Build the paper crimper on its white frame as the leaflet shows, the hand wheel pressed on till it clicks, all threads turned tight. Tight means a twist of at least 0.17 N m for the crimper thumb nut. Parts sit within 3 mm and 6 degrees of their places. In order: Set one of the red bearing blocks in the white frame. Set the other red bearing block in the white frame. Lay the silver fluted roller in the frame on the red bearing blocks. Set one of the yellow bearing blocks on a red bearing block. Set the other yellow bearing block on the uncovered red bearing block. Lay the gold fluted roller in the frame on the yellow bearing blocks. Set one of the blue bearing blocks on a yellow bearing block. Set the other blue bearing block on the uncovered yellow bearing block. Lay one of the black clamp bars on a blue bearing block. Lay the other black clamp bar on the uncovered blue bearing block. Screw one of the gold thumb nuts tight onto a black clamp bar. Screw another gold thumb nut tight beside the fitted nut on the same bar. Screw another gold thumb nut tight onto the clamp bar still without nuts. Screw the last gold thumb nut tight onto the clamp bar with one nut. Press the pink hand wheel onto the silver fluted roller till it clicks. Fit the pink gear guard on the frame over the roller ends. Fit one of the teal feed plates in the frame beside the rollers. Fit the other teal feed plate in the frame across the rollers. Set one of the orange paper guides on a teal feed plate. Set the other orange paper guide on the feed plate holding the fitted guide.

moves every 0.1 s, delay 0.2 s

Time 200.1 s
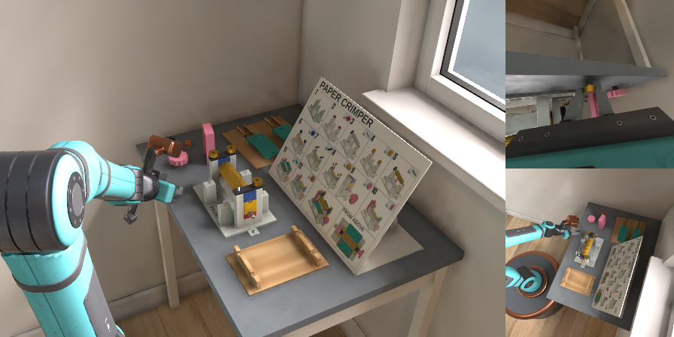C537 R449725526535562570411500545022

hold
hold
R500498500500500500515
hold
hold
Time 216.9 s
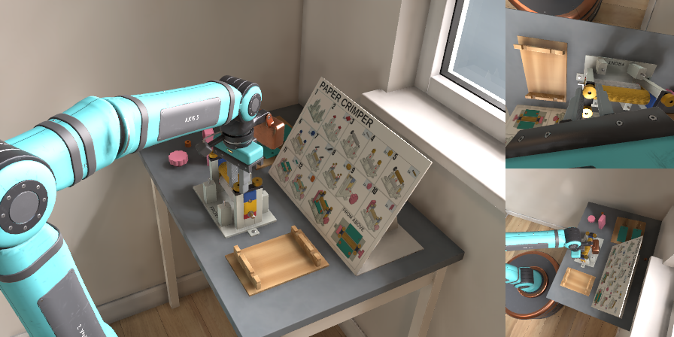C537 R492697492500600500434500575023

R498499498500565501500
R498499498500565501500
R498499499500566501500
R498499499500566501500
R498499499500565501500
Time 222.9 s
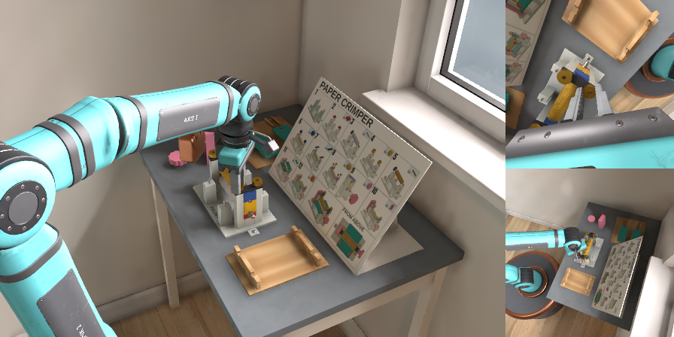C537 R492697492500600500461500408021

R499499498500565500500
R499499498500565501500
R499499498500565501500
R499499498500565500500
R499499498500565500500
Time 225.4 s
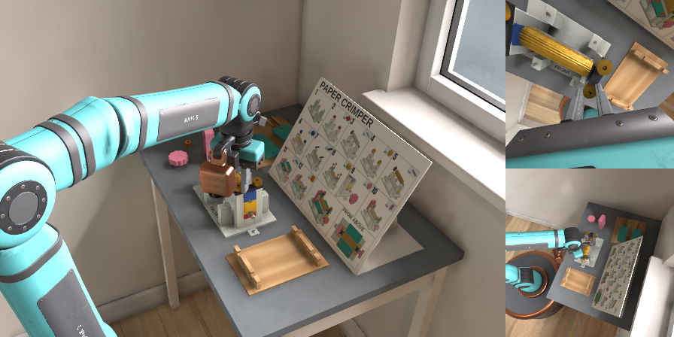C537 R492697492500600500592500461021

R499499499500455500500
R499499499500439500500
R500499500500436500500
R500499500500436500500
R500499500500435500500
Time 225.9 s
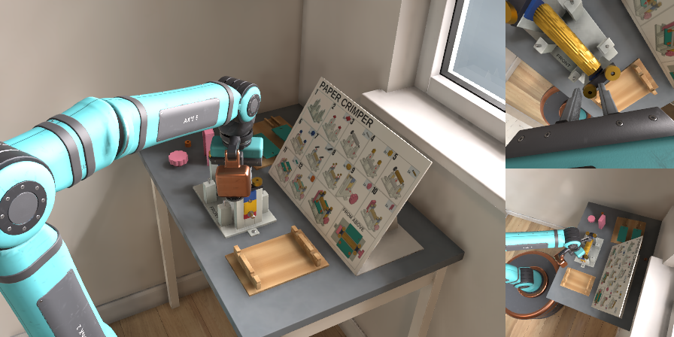C537 R492697492500600500599500513031

R499499499500435500500
R499499499500435500500
R499499499500435500500
R499499499501436500500
R500499499501436500500
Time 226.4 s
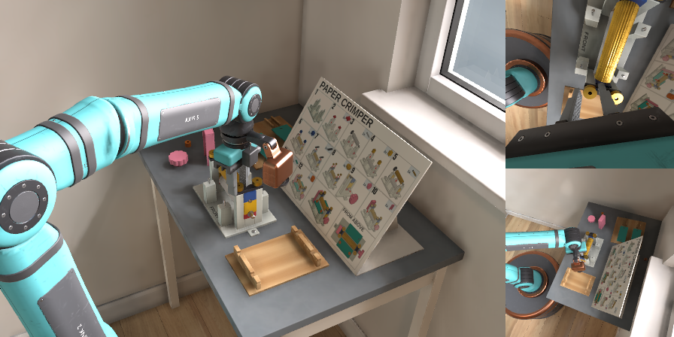C537 R492697492500600500551501586031

R500499499501436500500
R500499499500435500500
R499499499500435500500
R499499499500435500500
R499499499501435500500
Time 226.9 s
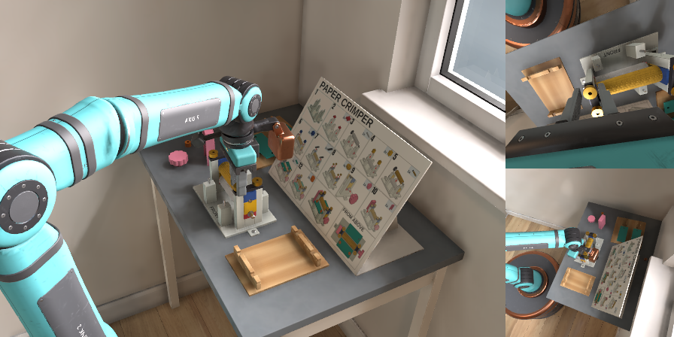C537 R492697492499600500455500589031

R500499499501436500500
R500498499500436500500
R500499499500436500500
R500499500500435500500
R500499499500435500500
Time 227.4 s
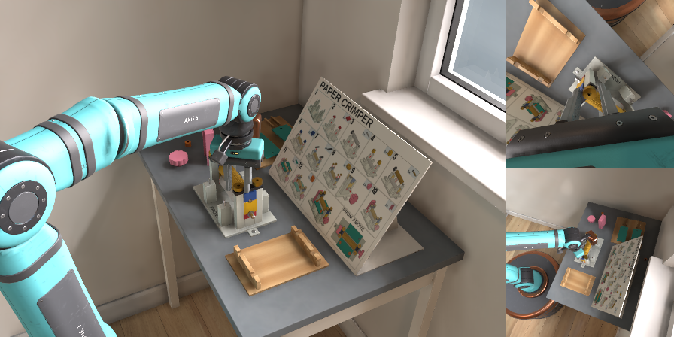C537 R492697492500600500400500509031

R499499499500435500500
R499499499500435500500
R499499500500436500500
R500499500500436500500
R500499499500436500500
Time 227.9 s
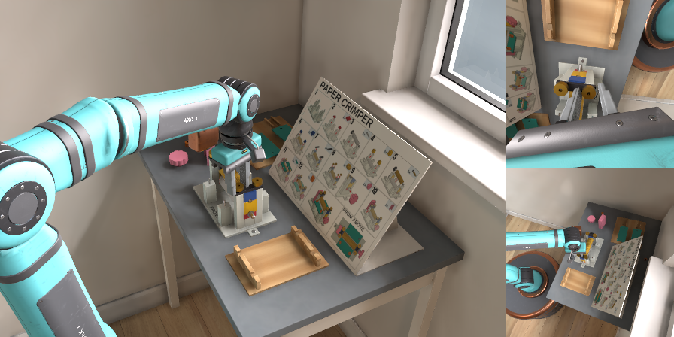C537 R492697492500600500439500421031

R500499499499435500500
R500499499499435500500
R499499500499435500500
R499499500500449500500
R499499499500471500500
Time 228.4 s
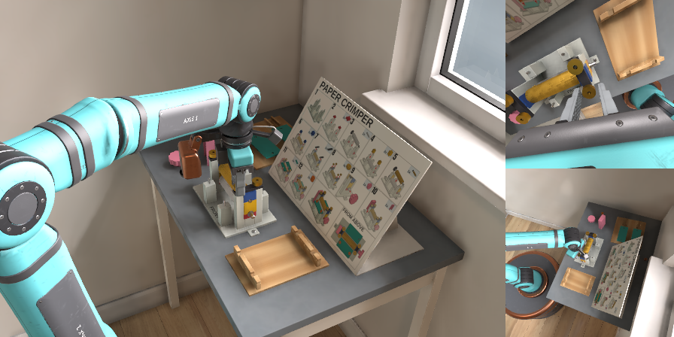C537 R492697492500600500534500406031

hold
R500499499
hold
hold
hold
R499499499500523500469
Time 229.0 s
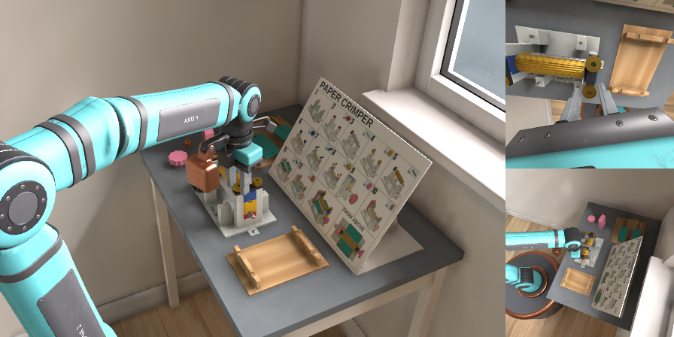C537 R492697492500600500572500431031

R499499499500546500500
R499499499500562500500
R500499499500566500500
R500499499500566500500
R500499499500567500500
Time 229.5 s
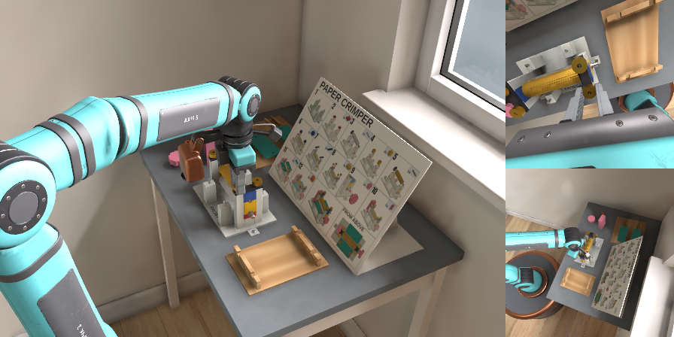C537 R492697492500600500526500404023

R500499498500567500500
R500499498500566500500
R500499498500566500500
R500499498500566500500
R500499498500567500500
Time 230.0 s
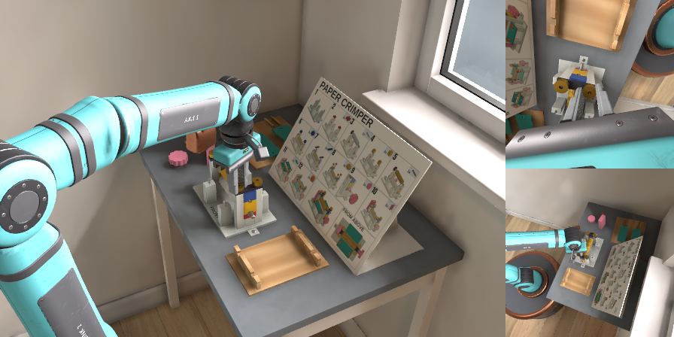C537 R492697492500600500431500428023

R499499498500567500500
R499499498500566500500
R499499498500566500500
R499499497500566500500
R499499498499567500500
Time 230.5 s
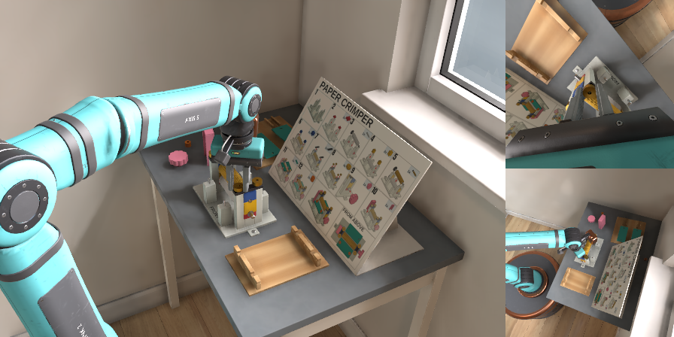C537 R492697492500600500403500523023

R499499498499566500500
R499499498499566500500
R499499498500566500500
R499499499500567500500
R500499499500567500500
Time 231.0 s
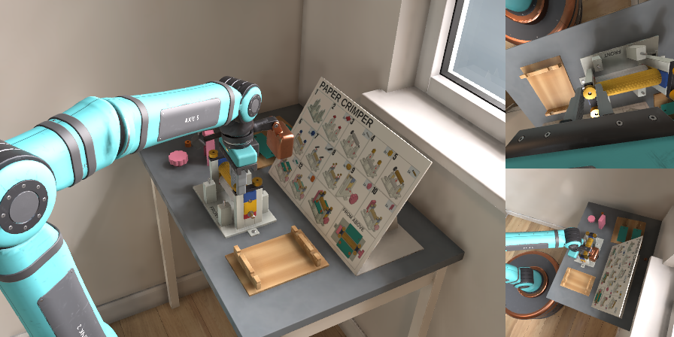C537 R492697492499600500469500595022

R500499499500566500500
R500499498500566500500
R500499498500566500500
R500499498500567500500
R499499498500563500500
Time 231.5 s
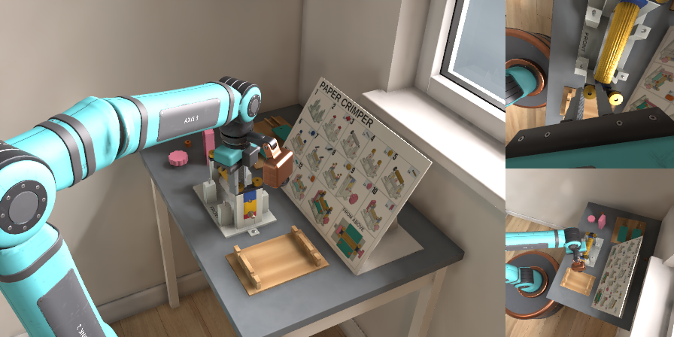C537 R492697492500600500574500568021

R499499498500544500500
hold
hold
hold
hold
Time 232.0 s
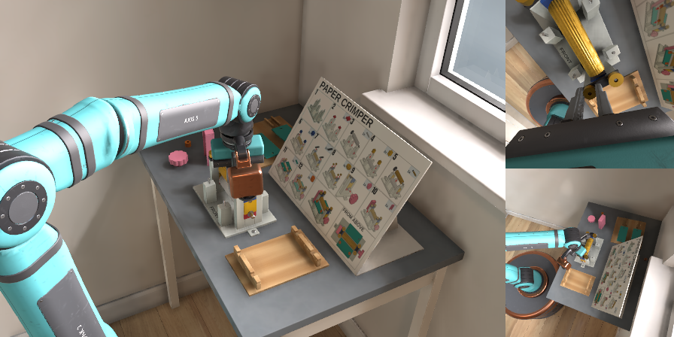C537 R492697492500600501599500515021

R499499498499515501500
R499499498500531501500
R499499498500541501500
R499499498500541500500
R499499498499529500500
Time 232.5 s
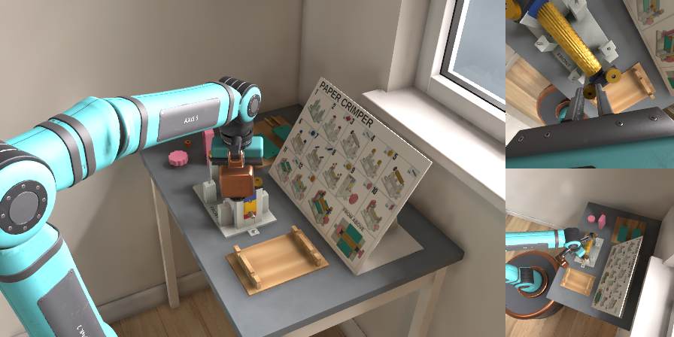C537 R492697492500600501600500492021

hold
R499499498500505501500
hold
hold
R499499498500501500540
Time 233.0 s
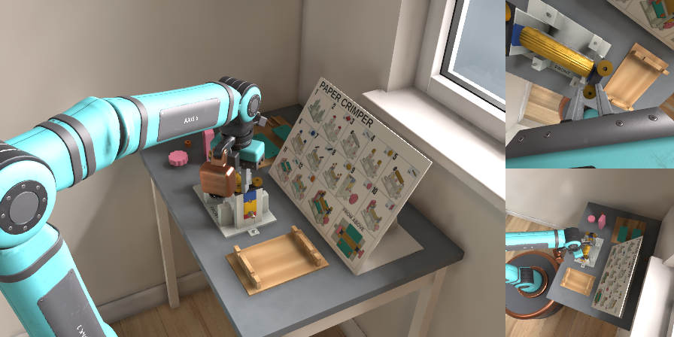C537 R492697492500600500592500462021

R499499498500501500540
R499499499500500500540
R500499500500500500519
R500499500
hold
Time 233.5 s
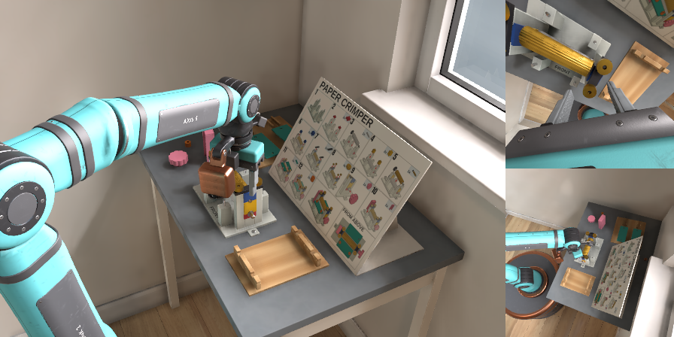C537 R492697492500600500592500461066

R499497499
R499489499
R497480502501499500500
R490471514503496499500
R480468530505493498500
R470475546507490498500
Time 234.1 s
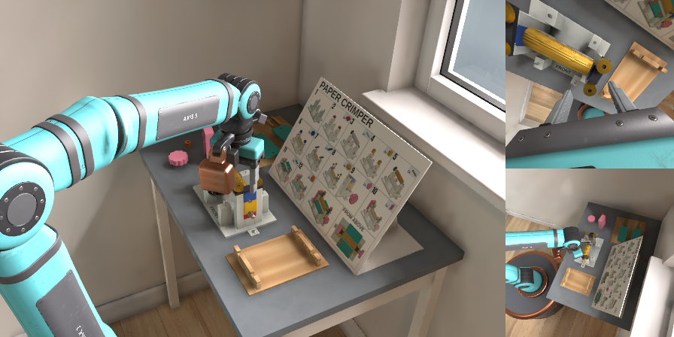C537 R491694492500600500592500461066

R463486556509488497500
R460498561511485497500
R458504563513484497500
R458511563514483498500
R458516562514482499500
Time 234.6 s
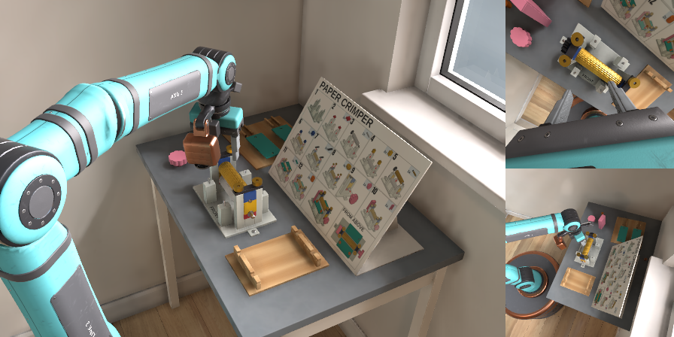C537 R477685514504599513598499478066

R459521561514482500500
R460525559514482501500
R461530557514483501500
R463535553513485501500
R468541545511487501500
